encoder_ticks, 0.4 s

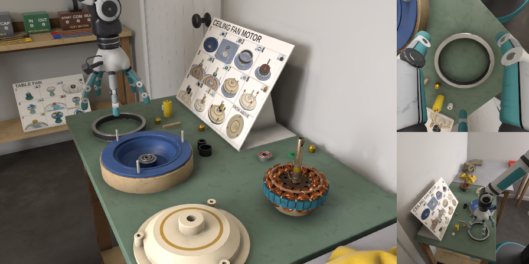R joints -3 19 124 -1 37 -68, 488 19 100, 1 -1 -100, 32 95 0, 158, tips 0 -89 147, 85 -28 147, 53 72 147, -52 72 147, -85 -28 147. Torso joints 661. Base. Camera 192 -973 511, 44 77 -46, 87 -50 -1
2018,2259,3461,2042,2466,1272,158,0,-89,147,85,-28,147,53,72,147,-52,72,147,-85,-28,147,661,0,0,2048

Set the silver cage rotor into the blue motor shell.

2009,2266,3462,2049,2457,1271,158,0,-90,147,85,-28,147,53,73,147,-52,72,147,-85,-28,147,661,0,0,2048
